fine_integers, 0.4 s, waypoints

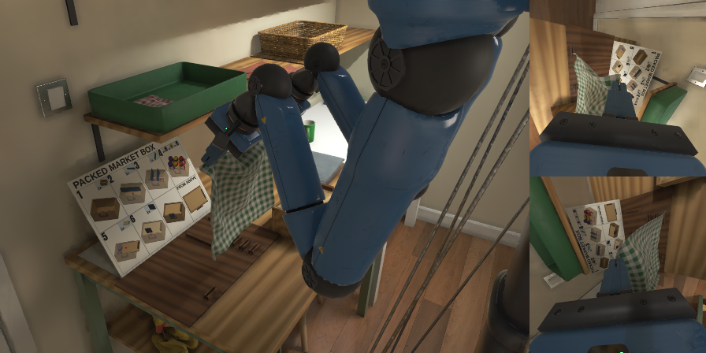R 498 -166 431, 63 0 -78, -78 0 -63, 2. L 499 48 431, 63 0 -78, 78 0 63, 2. Base. Camera 2 654 815, 45 -75 -48, -86 -52 0
49802,-16589,43079,-18305,18307,-6459,173,49880,4790,43059,18343,18318,6498,174,0,0,0

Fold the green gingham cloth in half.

47427,-15561,41430,-18534,18545,-6144,0,47310,6110,41407,18407,18764,6894,76,-5,15,2
